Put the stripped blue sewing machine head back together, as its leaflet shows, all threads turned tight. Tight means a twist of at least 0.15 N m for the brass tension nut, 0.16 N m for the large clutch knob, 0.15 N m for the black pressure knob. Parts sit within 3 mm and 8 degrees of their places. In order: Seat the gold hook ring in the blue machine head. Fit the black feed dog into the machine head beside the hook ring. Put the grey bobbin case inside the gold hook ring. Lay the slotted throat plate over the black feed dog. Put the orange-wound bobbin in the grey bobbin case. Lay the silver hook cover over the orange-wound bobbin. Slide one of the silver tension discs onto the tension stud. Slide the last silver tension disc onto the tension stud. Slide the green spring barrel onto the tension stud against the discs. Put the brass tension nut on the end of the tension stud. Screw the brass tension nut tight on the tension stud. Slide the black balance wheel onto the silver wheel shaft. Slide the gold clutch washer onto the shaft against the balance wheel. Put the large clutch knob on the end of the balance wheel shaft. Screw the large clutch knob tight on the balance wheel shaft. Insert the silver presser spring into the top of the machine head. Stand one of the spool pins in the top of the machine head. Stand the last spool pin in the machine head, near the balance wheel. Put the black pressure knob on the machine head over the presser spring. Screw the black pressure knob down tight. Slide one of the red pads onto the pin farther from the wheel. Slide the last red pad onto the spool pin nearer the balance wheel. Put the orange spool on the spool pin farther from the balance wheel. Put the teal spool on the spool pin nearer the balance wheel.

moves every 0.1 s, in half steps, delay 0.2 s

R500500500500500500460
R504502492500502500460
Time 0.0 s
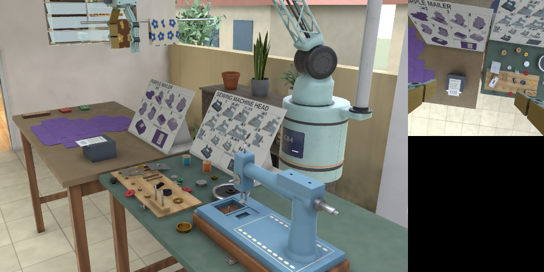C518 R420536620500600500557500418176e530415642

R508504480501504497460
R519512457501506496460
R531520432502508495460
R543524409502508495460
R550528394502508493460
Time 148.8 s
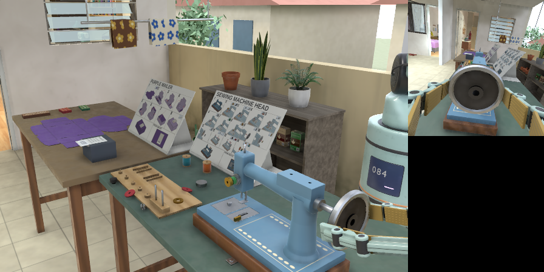C518 R569600416445527579582500557127e636489425

R499496503
R499496504
R498496507
R497496510
R494494513
R492494513
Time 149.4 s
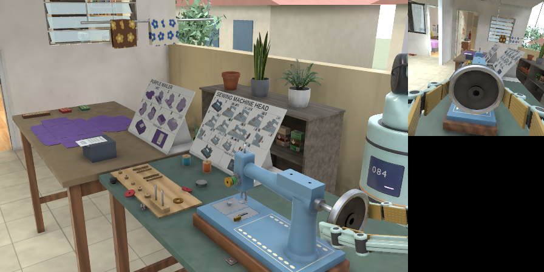C518 R568600416445526579582500557127e636489425

R493496511
R494498508
R496498506
hold
hold
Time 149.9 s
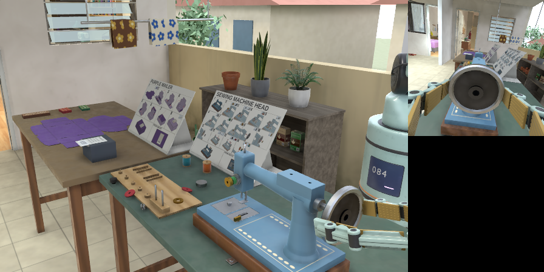C518 R566599419445527579582500557127e634487426

R502496499
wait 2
R498496505
R494496508
R490496514
R489496517
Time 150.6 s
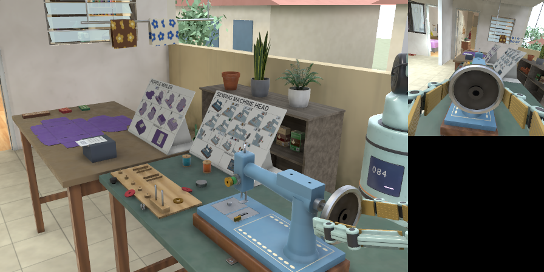C518 R566599420445527579582500557127e634487427

R488496519
R488496519
R491496516
R493496511
hold
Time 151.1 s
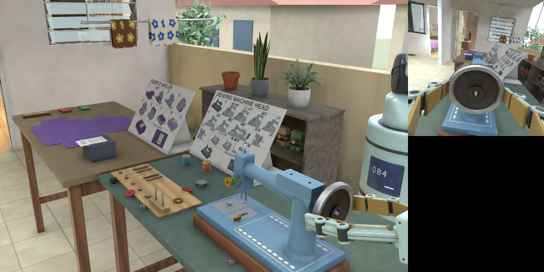C518 R563599425445526579582500557127e631485428

hold
R499500503500500500513
hold
R499498503
hold
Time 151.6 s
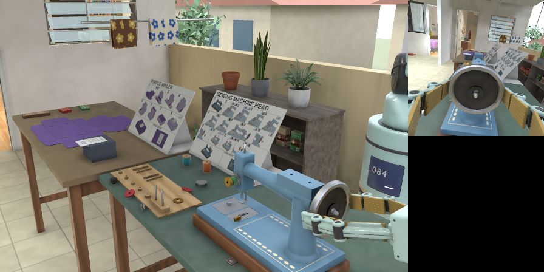C518 R562599426445527579582500557129e631484429

hold
hold
R504500494
R511500483
R521500469
R528502459
